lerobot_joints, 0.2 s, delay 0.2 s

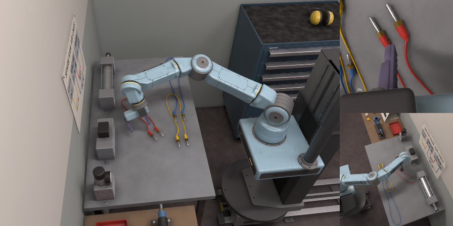R joints 32 70 75 59 -83 120 -116, 660 -14 72, -30 30 -90, 95 22 -24, 72. Torso joints 453. Camera 693 922 1143, -10 -67 -73, -99 12 2
{"j1.pos": 31.8, "j2.pos": 70.4, "j3.pos": 75.0, "j4.pos": 58.7, "j5.pos": -82.5, "j6.pos": 119.6, "j7.pos": -115.9, "grip.pos": 100, "t1.pos": 452.6}

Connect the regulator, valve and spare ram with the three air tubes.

{"j1.pos": 35.0, "j2.pos": 73.3, "j3.pos": 79.1, "j4.pos": 57.5, "j5.pos": -84.9, "j6.pos": 120.6, "j7.pos": -128.1, "grip.pos": 100, "t1.pos": 452.6}
